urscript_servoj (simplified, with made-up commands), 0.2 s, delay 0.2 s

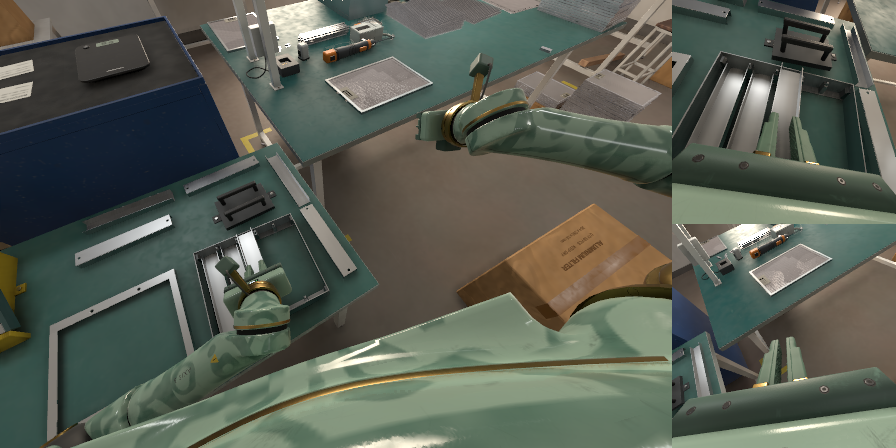R joints 54 73 -56 132 47 -83 -82, 524 -343 229, 80 -14 -58, -17 -99 0, 9. L joints 20 23 -69 125 10 -119 -65, 384 92 53, 75 13 -65, 17 -99 1, 17. Torso joints 295. Base. Head -17 59. Camera 148 -20 565, 49 -15 -86, -30 -95 0
right: servoj([0.9472, 1.2783, -0.9857, 2.3017, 0.8209, -1.4471, -1.4303])
right: rq_move(234)
left: servoj([0.3556, 0.3989, -1.2006, 2.1744, 0.1768, -2.0746, -1.1381])
left: rq_move(217)
set_torso([0.295])
set_base([0.000, 0.000, 0.0000])
set_head([-0.3023, 1.0291])

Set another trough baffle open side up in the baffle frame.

right: rq_move(233)
left: servoj([0.3623, 0.4097, -1.2494, 2.1264, 0.1027, -2.0289, -1.1038])
left: rq_move(209)
set_base([0.000, 0.000, 0.0001])
